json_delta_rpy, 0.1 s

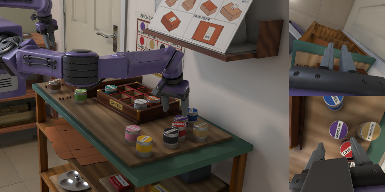R 540 -480 947, 31 13 -94, 38 -92 0, 62. L 479 395 1004, 19 7 -98, 98 8 20, 18. Base. Camera -349 -1414 1466, 59 73 -35, 79 -61 5

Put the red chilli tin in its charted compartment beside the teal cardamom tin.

{"right": {"position": {"x": -1.9, "y": -4.0, "z": -4.1}}}
